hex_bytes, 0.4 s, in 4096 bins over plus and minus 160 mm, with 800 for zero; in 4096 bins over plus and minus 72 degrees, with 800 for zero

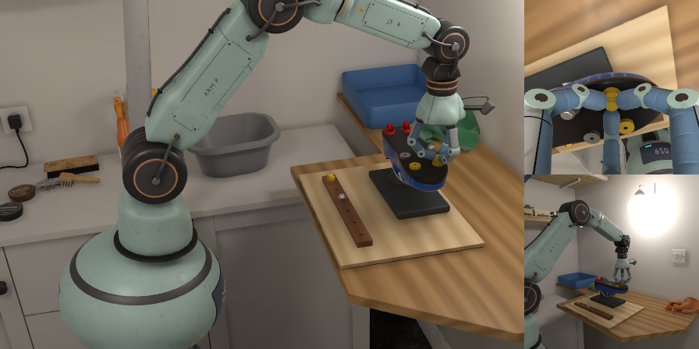R 318 639 1242, 0 100 0, -67 0 -74, 11, tips 0 -14 132, 12 7 132, -12 7 132. Base. Camera 1690, -3 46 89, 100 7 0

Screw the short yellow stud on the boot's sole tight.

8008008007FF7FE81BDC88007D180783381A8077D281A806800800800
